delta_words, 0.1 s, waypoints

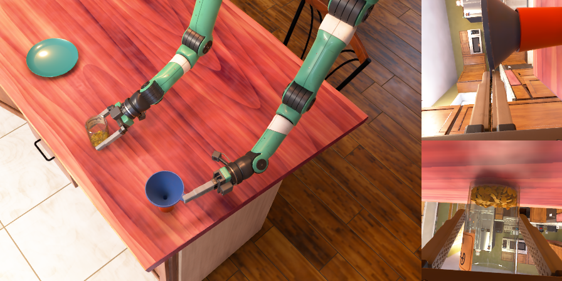R -306 1311 789, -77 48 -42, 48 0 -88, 80. L 5 1224 538, -85 0 -52, 0 100 0, 2. Base. Camera 1355, 5 86 51, 100 -6 0

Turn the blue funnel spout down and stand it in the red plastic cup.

R right 0 tipaway 0 close 5 L down 1 tipaway 0 open 14 B500500500
